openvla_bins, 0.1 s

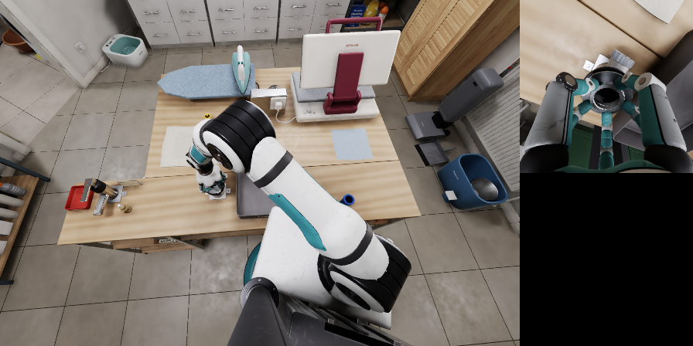R -212 47 961, -1 41 91, 94 32 -14, 50, tips 0 -32 146, 32 -11 146, 19 28 146, -19 27 146, -32 -9 146. Base. Head 17 65. Camera 1008, 0 -42 -91

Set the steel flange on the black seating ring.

128 128 128 128 128 129 58 128 128 128 128 128 128 128 128 128 128 128 128 128 128 128 128 128 128 128 128
